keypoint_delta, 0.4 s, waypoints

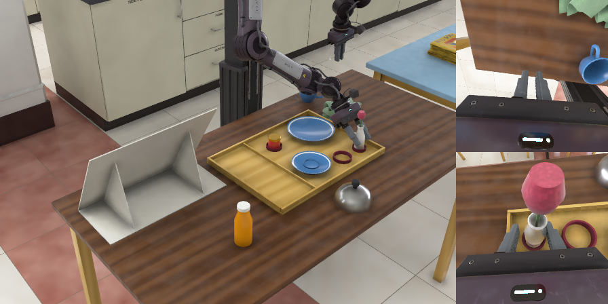R 450 1012 1579, 49 66 -57, -76 0 -65, 46. L 440 917 2046, 4 100 7, -75 8 -66, 12. Base. Camera 1062, 0 56 83, 100 1 0

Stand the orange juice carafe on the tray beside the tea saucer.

R500501500506500505493500494 L500500499 B500500500
